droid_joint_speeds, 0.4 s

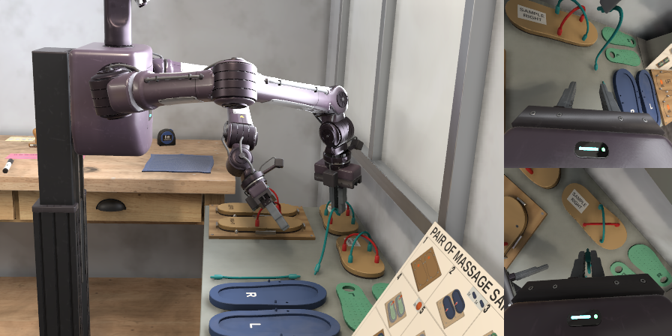R joints 102 28 -113 69 -66 17 -94, 631 -178 162, 13 14 -98, 73 -68 0, 10. L joints 87 9 -115 99 -28 -38 -21, 496 -145 99, 55 -46 -69, -22 -88 42, 44. Torso joints 747. Base. Camera 278 -1625 657, 8 96 -26, 100 -8 4

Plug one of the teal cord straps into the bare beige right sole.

[0.03, -0.18, -0.12, -0.26, -0.30, 0.10, 0.46, 1.00, 0.01, -0.34, -0.23, -0.30, 0.16, -0.09, -0.30, 0.60, 0.013, 0.000, 0.000, 0.000]
